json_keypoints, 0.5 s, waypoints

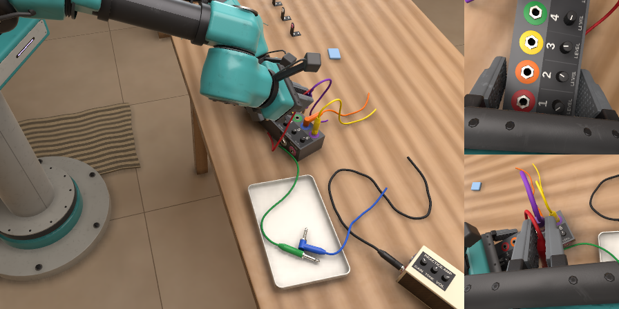R 909 -39 164, 61 53 -58, 55 -82 -17, 12. L 848 53 31, 52 -43 -74, -64 -77 0, 79. Camera 928 -645 749, -14 60 -79, 96 27 3
{"right": {"points": [835.6, -103.2, 234.0, 900.6, -25.9, 167.2, 918.2, -52.2, 161.6]}, "left": {"points": [785.8, 104.4, 119.4, 817.0, 14.8, 31.0, 879.7, 91.0, 30.9]}}

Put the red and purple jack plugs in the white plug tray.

{"right": {"points": [853.1, -218.8, 233.4, 921.6, -147.5, 164.7, 928.3, -164.5, 156.6]}, "left": {"points": [785.9, 103.6, 120.0, 815.6, 11.1, 31.9, 882.8, 92.9, 32.3]}}
